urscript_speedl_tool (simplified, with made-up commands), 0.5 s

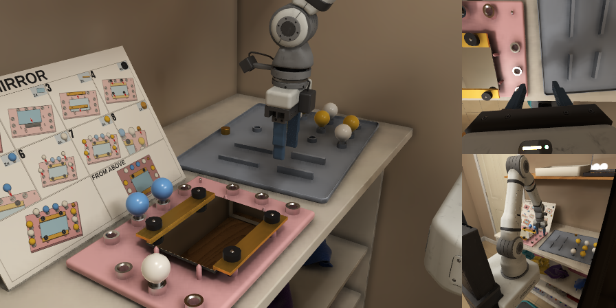R 103 365 836, -1 100 1, 46 0 89, 54. Base. Camera 475, 0 41 91, 100 0 0

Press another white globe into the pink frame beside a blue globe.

speedl(in_tool([-0.028, 0.236, 0.001, 0.01, -0.01, 0.02]), a=5)
rq_move(130)
set_base([0.000, 0.000, 0.000])
